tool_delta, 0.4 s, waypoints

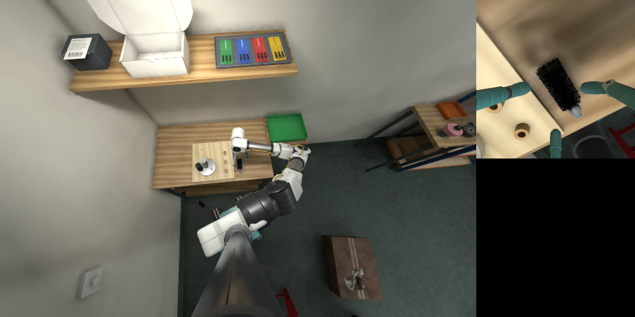R -3 1109 403, 0 98 -20, 57 -16 -81, 73, tips 0 -43 199, 37 21 200, -37 22 199. Base. Camera 1982, 0 93 36, 100 0 0

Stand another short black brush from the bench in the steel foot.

R505495553497501499500t500500500i500500500m500500500
